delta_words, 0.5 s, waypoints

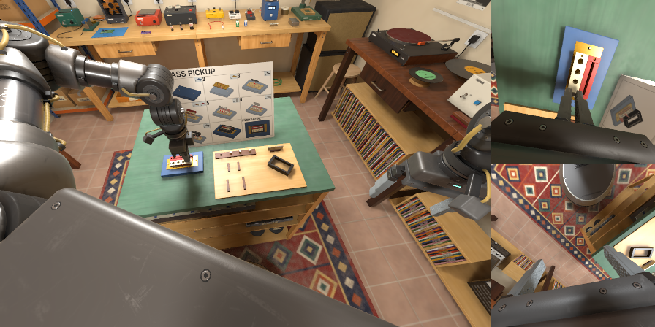R 343 359 161, 0 100 0, -94 0 35, 110. L -221 533 414, 0 100 0, -15 0 99, 8. Base. Head 21 54. Camera 595, 0 81 59, 100 0 0

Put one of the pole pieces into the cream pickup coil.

R right 0 L down 12 close 8 B500500500
